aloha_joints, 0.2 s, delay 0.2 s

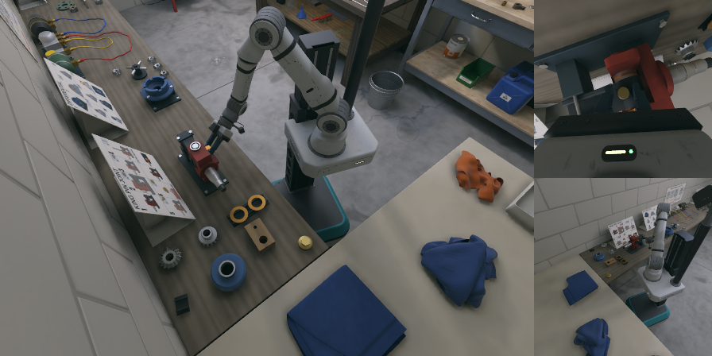R joints 122 34 129 106 50 37, -62 -497 114, 41 -72 -56, 91 32 25, 35. Torso joints 503. Base. Camera 750 -461 1059, -53 14 -84, 29 96 -2
[2.137, 0.597, 2.255, 1.854, 0.869, 0.647, 0.32, 0.503, 0.000, 0.000, 0.000]

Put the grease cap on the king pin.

[2.196, 0.491, 2.350, 1.704, 0.871, 0.554, 0.69, 0.503, 0.000, 0.000, 0.000]
